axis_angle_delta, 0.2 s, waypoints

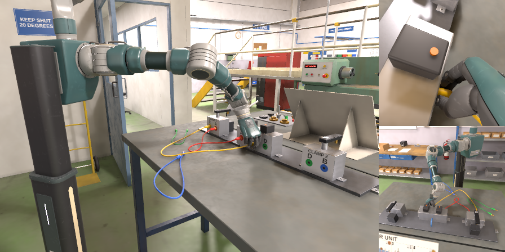R 380 -658 42, 36 4 -93, -70 -64 -30, 0, tips 15 42 122, 24 53 126, 7 48 123, -10 43 56, -22 42 51. Base. Camera -684 -754 415, 90 34 -26, 34 -94 -2

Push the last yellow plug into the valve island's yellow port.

position: -0.1 0.1 0.0; rotation: -0.44 -0.79 -0.43 0.7; thumb: -0.2 0.0 -0.1; index: -0.1 0.0 0.0; middle: -0.1 0.1 0.0; ring: 0.0 -0.1 0.1; little: 0.1 -0.1 0.1
base: 0.0 0.0 0.0
